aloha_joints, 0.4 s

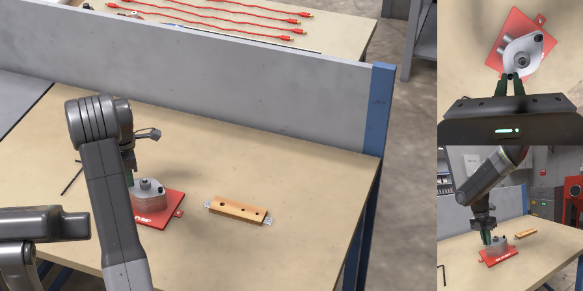R joints -38 46 74 0 59 91, 543 295 86, 0 0 -100, -80 -60 0, 13. Torso joints 481. Base. Camera -619 -512 1443, 67 31 -67, 38 -92 -5
[-0.664, 0.805, 1.298, -0.001, 1.038, 1.593, 0.12, 0.481, 0.000, 0.000, 0.000]

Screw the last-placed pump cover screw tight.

[-0.665, 0.804, 1.298, -0.001, 1.038, 1.983, 0.00, 0.481, 0.000, 0.000, 0.000]
